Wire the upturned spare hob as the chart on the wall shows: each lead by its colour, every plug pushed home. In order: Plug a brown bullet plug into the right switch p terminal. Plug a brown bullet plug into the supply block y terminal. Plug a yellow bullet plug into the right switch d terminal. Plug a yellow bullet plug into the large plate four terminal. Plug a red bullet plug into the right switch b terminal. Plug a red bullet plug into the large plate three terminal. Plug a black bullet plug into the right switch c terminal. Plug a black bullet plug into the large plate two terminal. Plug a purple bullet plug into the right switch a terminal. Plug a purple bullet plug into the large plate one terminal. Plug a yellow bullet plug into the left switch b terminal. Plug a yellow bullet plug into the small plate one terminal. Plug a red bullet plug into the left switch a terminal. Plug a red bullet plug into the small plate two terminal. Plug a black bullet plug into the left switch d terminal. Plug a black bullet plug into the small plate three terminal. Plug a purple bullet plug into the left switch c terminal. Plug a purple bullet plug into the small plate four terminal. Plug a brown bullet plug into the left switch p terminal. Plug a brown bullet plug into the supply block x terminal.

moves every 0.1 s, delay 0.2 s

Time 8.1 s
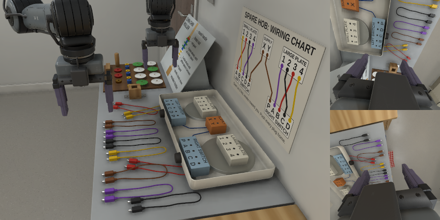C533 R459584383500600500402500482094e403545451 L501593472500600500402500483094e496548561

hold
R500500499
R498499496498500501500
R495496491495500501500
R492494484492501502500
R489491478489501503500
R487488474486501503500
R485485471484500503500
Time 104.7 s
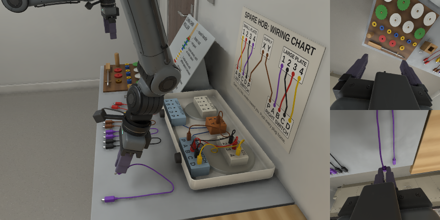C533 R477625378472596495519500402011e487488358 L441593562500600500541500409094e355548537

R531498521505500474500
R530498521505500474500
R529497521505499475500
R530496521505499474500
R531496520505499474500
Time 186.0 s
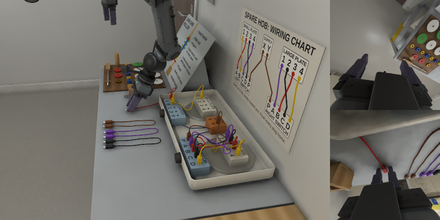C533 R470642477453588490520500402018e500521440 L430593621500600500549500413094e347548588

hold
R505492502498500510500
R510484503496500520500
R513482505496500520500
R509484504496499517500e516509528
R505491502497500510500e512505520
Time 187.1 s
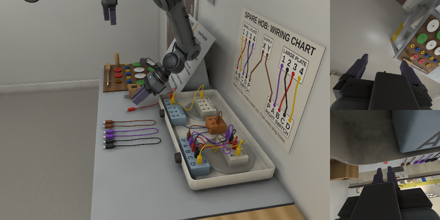C533 R474634479429569485521500402017e507526452 L430593621500600500549500413094e347548588

R497506498501494497500
R495512497501489495500
R493514498501490496500
R495513498501494498500
R496510498
R497507499
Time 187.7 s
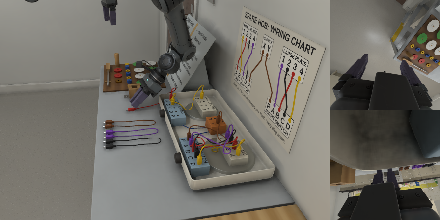C533 R472638478435572478532500405017e506528453 L430593621500600500549500413094e347548588

hold
hold
R500500500500500500483
hold
hold
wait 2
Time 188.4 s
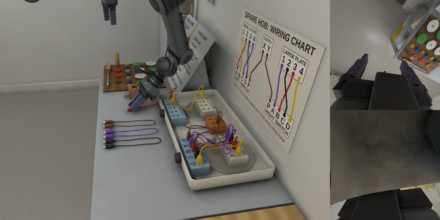C533 R471641477435573477534500406017e506530455 L430593621500600500549500413094e347548588

hold
hold
hold
R500488499500501500500
R500476498500502499500
R502465497500505498500
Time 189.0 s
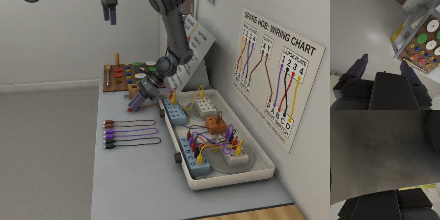C533 R471641477435573477533500406011e506530455 L430593621500600500549500413094e347548587

R502459498501508497500
R504457497503509489500
R507458497505509482500
R514460494505510479500
R523463491504509478500
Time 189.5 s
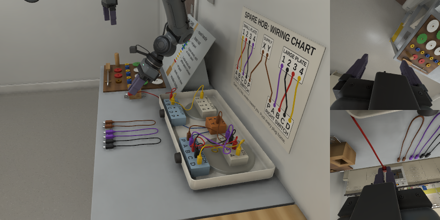C533 R473620476444582487522499402011e505513438 L430593621500600500549500413094e347548587

R532469486504503477500
R540474483504498476500
R544479481504496476500
R546482481504496476500
R546485482505495477500e480462493
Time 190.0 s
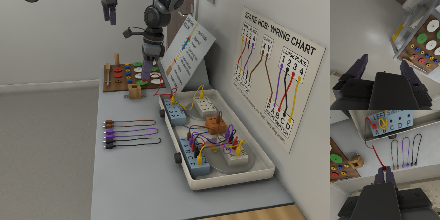C533 R487603470479598497515500401011e496481422 L430593621500600500549500413094e347548587

R544487484505492478500
R541493490505487481500
R536498495505482484500
R533503500506481485500
R532507502507481485500
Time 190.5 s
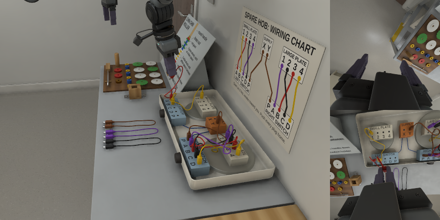C533 R513595462522597508532500405011e487462418 L430593621500600500549500413094e347548587

R531510506508480486500
R529513510509480487500
R527515511510481488500
R525516511511481489500
R523517512511481490500
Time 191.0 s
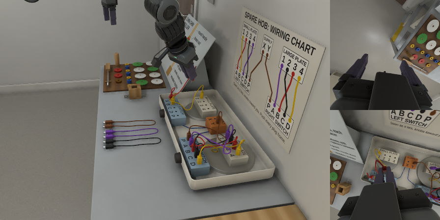C533 R530600465539586533565500424011e489468419 L430593621500600500549500413094e347548588

R521519512511481490500
R517523512510482493500
R513527511508485496500
R508529509504491498500
R503528506501497499500
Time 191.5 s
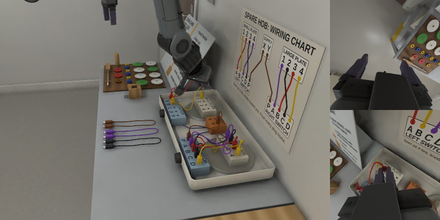C533 R542611471535570563587500451011e495487422 L430593621500600500549500413094e347548588

R501523504
R500517503
R500509501
hold
hold
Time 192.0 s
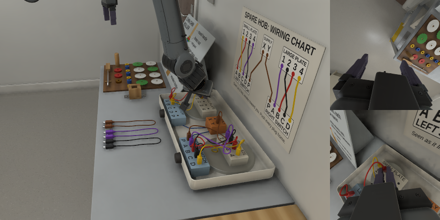C533 R543623474532568566590500456011e498502427 L430593621500600500549500413094e347548588

R500500500
hold
R500502500
R500504500
R500505500
R500505500
R500505500
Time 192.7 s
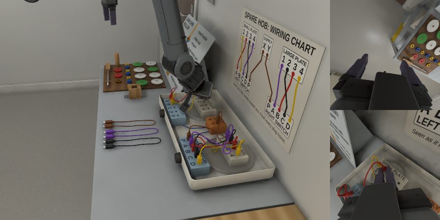C533 R543624474532568566590500456011e498503428 L430593621500600500549500413094e347548587

R500505500
R500506500
R500508500
R500509500
R500509500
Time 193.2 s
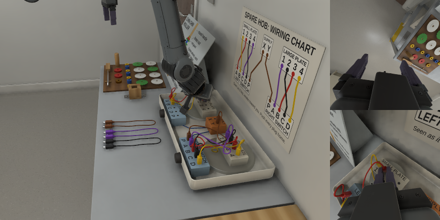C533 R543626474532567567590500456011e498506429 L430593621500600500549500413094e347548588

R500507500
hold
hold
R500503500
R500502500498501500510
R500501500499501500506
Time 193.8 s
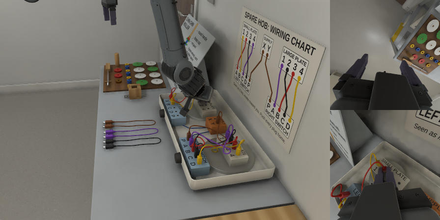C533 R543628474532567567590501456011e498508430 L430593621500600500549500413094e347548587

hold
R500501500499500500500
hold
hold
hold
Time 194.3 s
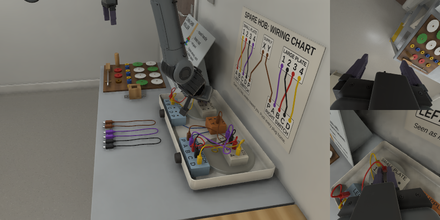C533 R543628474533568566590500456017e498507429 L430593621500600500549500413094e347548587

hold
R497491493
R493479485499500501500
R491468479496503503500
R490460478492506505500
R489454479484510509500
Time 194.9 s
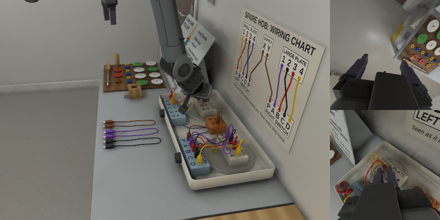C533 R542624471532569565590500456017e497502427 L430593621500600500549500413094e347548587

R484453479478514514500
R466466478477515518500e479443491
R448483475477515519500
R439498474478516521500
R437506474480516522500
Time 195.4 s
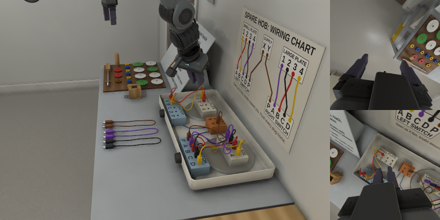C533 R532601458527590533578500437017e490468419 L430593621500600500549500413094e347548587

R436508475481516523500
R436508476482516525500
R437511476483516526500
R438516476485516527500
R446527478487516527500
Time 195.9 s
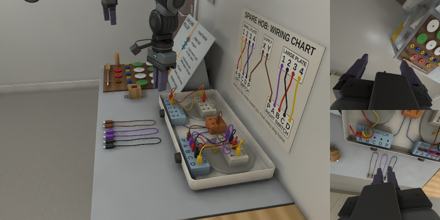C533 R501602446495600497558500419017e490465419 L430593621500600500549500413094e347548588

R455537480488516527500
R466542483490515527500
R475541487492513524500
R483536491496509515500
R487532492498504506500
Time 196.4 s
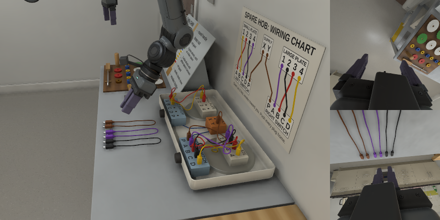C533 R471618432440578482529500404017e497494424 L430593621500600500549500413094e347548588

R491524492499501502500
R494518495e501515509
R497510497
hold
hold
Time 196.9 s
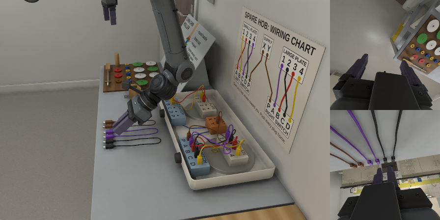C533 R464633428428568485520500402017e498514433 L430593621500600500549500413094e347548588

hold
R495505499500502500500
R490510497500503500500
R488512496
R490512497
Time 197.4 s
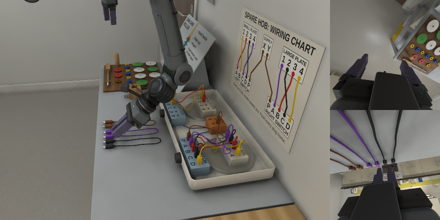C533 R462635427428568486519500402017e498515434 L430593621500600500549500413094e347548588

R493511498
R496508500
R499504500
hold
hold
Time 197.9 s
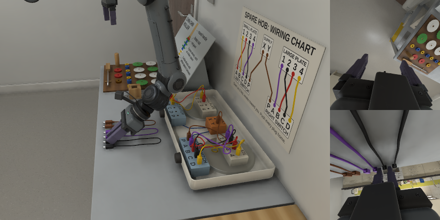C533 R458641426428568487518500402017e496520435 L430593621500600500549500413094e347548588

R500500499499501500483
hold
R500500500500500500500
hold
hold
hold
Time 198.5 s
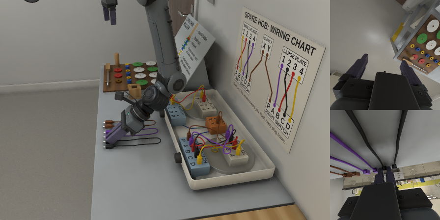C533 R458641426428568487517499401011e496520436 L430593621500600500549500413094e347548588

R501490500501500495500
R503480500502500489500
R506476499503499483500
R508476503505499478500
R513477507505500476500
R518479509505500475500
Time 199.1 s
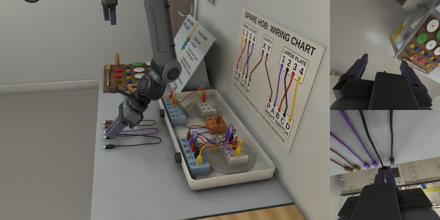C533 R460634426439579488518499402011e495505427 L430593621500600500549500413094e347548587

R523484514505500475500
R526490516505500475500
R529495517506499475500
R529497518506499475500
R530497518505500475500
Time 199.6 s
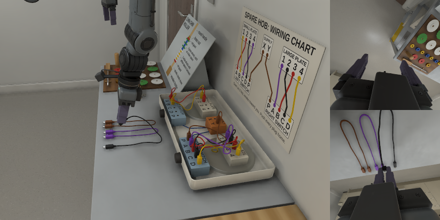C533 R470624432481598496518499402011e493482420 L430593621500600500549500413094e347548587

R530497518505500474500
R530497517505499474500
R529497517505499475500
R530497517505499475500
R529498517505499475500
